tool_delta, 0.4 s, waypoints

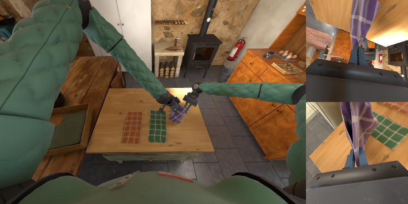R 249 697 478, -46 68 -57, -77 0 63, 13. L 190 602 445, 65 74 17, -25 0 97, 3. Base. Head 0 50. Camera 1608, 0 77 64, 100 0 0

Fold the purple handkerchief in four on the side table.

R501500500500500500492 L500500500500500500502 B500500500
